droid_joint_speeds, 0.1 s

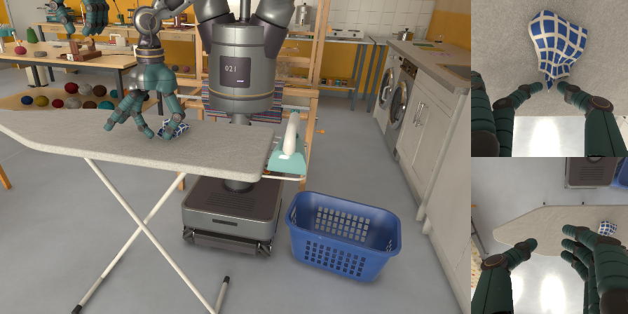R joints 32 15 12 106 -27 55 -96, 562 -486 1213, 0 1 -100, 0 100 1, 60, tips 0 -45 232, 37 42 235, 0 43 235, -37 43 235. L joints -5 75 26 75 -59 56 -32, 733 -129 913, 0 1 -100, 0 100 1, 34, tips 0 34 231, 37 -160 210, 0 -29 233, -37 -162 208. Torso joints 247. Camera 1642 345 1340, -87 -19 -46, -23 97 3

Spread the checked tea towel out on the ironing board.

[0.00, 0.00, 0.00, -0.01, 0.00, 0.00, 0.00, 0.70, 0.000, 0.000, 0.000, 0.000, 0.000, 0.000, 0.000, 0.000, 0.000, 0.000, 0.000, 0.000, 0.00, 0.00, 0.00, -0.01, 0.00, 0.00, 0.00, 0.83, 0.000, 0.060, 0.022, 0.000, -0.028, -0.027, 0.000, -0.100, 0.033, 0.000, -0.051, -0.043, 0.000]
